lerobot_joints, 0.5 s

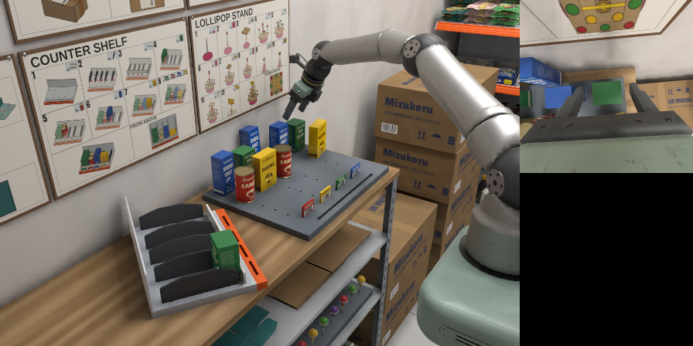R joints 41 64 32 47 -18 48 -24, 762 -345 147, 48 0 -88, 0 -100 0, 78. Torso joints 578. Base. Camera -77 885 688, 56 -69 -45, -79 -61 -3
{"j1.pos": 41.1, "j2.pos": 63.9, "j3.pos": 31.5, "j4.pos": 47.2, "j5.pos": -17.8, "j6.pos": 47.7, "j7.pos": -23.6, "grip.pos": 71, "t1.pos": 578.3, "forward.pos": 0.0, "left.pos": 0.0, "turn_left.pos": 0.0}

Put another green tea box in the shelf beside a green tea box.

{"j1.pos": 41.5, "j2.pos": 65.1, "j3.pos": 31.8, "j4.pos": 47.7, "j5.pos": -17.6, "j6.pos": 46.1, "j7.pos": -24.6, "grip.pos": 71, "t1.pos": 578.2, "forward.pos": 0.1, "left.pos": 0.0, "turn_left.pos": 0.0}
